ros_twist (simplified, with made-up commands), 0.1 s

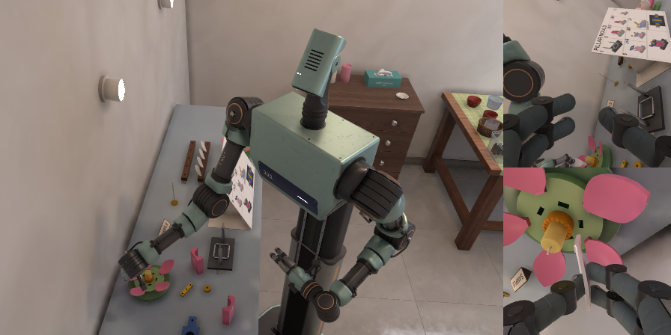R 464 -369 918, -21 -51 -84, 98 -14 -15, 0, tips 0 -6 145, 12 6 146, -12 6 146. L 140 14 1097, -15 -99 -8, -46 14 -88, 20, tips 0 19 145, 12 -18 147, -12 -18 146. Base. Camera 839 558 2192, -55 -54 -64, -73 68 5

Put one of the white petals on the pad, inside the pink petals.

right_twist: {linear: {x: 0.000, y: -0.002, z: -0.016}, angular: {x: 0.05, y: -0.06, z: 0.03}}
right_gripper: {position: 0.000}
right_thumb: {thumb_x: 0.000, thumb_y: 0.000, thumb_z: 0.000}
right_index: {index_x: 0.000, index_y: 0.000, index_z: 0.000}
right_middle: {middle_x: 0.000, middle_y: 0.000, middle_z: 0.000}
left_twist: {linear: {x: 0.000, y: 0.000, z: 0.000}, angular: {x: 0.00, y: 0.00, z: 0.00}}
left_gripper: {position: 0.020}
left_thumb: {thumb_x: 0.000, thumb_y: 0.000, thumb_z: 0.000}
left_index: {index_x: 0.000, index_y: 0.000, index_z: 0.000}
left_middle: {middle_x: 0.000, middle_y: 0.000, middle_z: 0.000}
cmd_vel: {linear: {x: 0.000, y: 0.000}, angular: {z: 0.00}}
